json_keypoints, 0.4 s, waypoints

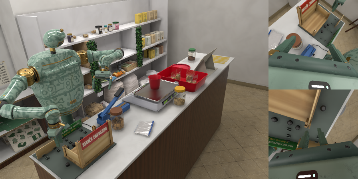R 436 -335 129, 1 -1 -100, 52 -86 1, 28. L 388 90 307, 31 -63 -72, -90 -44 0, 110. Base. Camera 1421 -817 942, -56 70 -44, 79 61 -5
{"right": {"points": [435.5, -333.9, 249.0, 423.9, -314.6, 128.7, 448.8, -355.9, 129.3]}, "left": {"points": [351.1, 165.1, 392.8, 329.7, 61.1, 307.0, 446.2, 119.0, 306.4]}, "base": [0.0, 0.0, 0.000]}

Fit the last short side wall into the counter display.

{"right": {"points": [381.1, -350.1, 241.0, 361.8, -337.8, 120.7, 402.1, -364.4, 121.2]}, "left": {"points": [351.3, 165.2, 392.7, 330.0, 61.3, 306.9, 446.4, 119.2, 306.3]}}
